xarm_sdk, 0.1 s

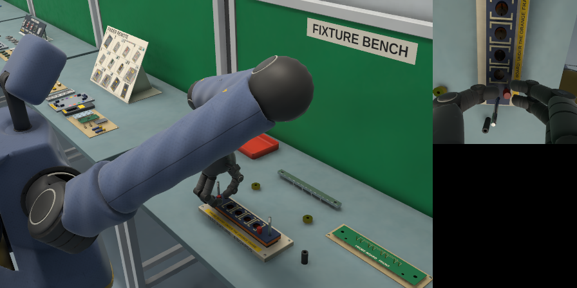R 534 -117 62, 0 0 -100, -99 -13 0, 19, tips 0 -21 158, 15 18 159, -15 24 160. Base. Camera -38 -1177 927, 41 77 -49, 87 -50 -5
arm.set_servo_cartesian([534.0, -116.7, 62.2, -179.8, -0.2, -82.8])
arm.set_gripper_position(107)
arm.move_thumb(0.0, -20.8, 158.4)
arm.move_index(15.2, 17.8, 158.9)
arm.move_middle(-15.2, 23.9, 160.2)
base.move(0.0, 0.0, 0.0)

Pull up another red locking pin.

arm.set_servo_cartesian([533.7, -117.1, 65.4, -179.8, -0.2, -82.8])
arm.set_gripper_position(106)
arm.move_thumb(0.0, -21.2, 158.5)
arm.move_index(15.2, 19.1, 159.0)
arm.move_middle(-15.2, 20.6, 160.3)
